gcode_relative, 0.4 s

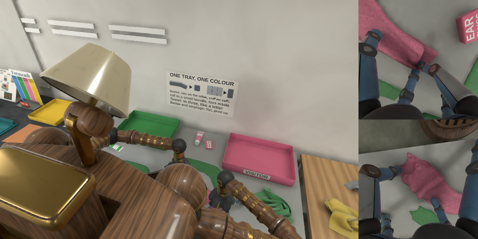R 406 -351 821, 0 0 -100, 79 62 0, 111, tips 0 -65 179, 146 0 157, 0 65 179, -144 0 159. L 522 -78 839, -1 0 -100, -98 19 1, 0, tips 0 12 183, 116 0 177, 0 -7 182, -116 0 177. Base. Camera -244 -368 1908, 75 28 -60, 35 -94 -1

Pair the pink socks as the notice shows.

T1 G91 G1 X0.0 Y0.0 Z0.0 A0.0 B0.0 C0.0 S113.0
T2 G91 G1 X0.7 Y14.5 Z-1.1
